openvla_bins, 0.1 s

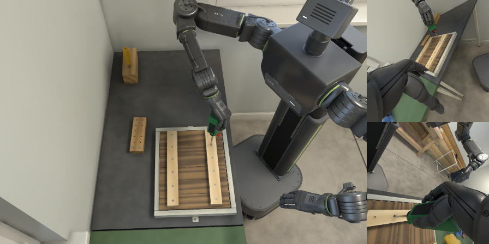R 140 8 1173, -14 69 71, 83 47 -29, 37, tips 17 2 104, 20 51 107, 2 51 108, -12 51 103, -28 44 93. L 376 272 984, 0 54 84, 88 40 -25, 81, tips 13 10 103, 18 -89 104, 3 -90 105, -11 -90 102, -24 -88 86. Base. Camera 1993, 0 -54 -84

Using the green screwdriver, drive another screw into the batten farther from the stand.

128 128 128 128 128 128 70 128 128 128 128 128 128 128 128 128 128 128 128 128 128 128 128 128 128 128 128 128 255 128 128 128 128 128 128 128 128 128 128 128 128 128 128 128 128 128 128
